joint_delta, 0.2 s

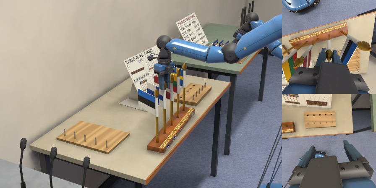R joints 17 0 130 0 -104 -20, 464 -335 1094, 42 -13 -90, 2 -99 15, 94. L joints 6 47 54 -1 -102 145, 680 285 1059, -2 1 -100, 48 88 0, 24. Torso joints 817. Base. Camera 23 2106 1865, 36 -84 -40, -92 -39 -1

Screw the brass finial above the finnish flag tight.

L500501500500499501476
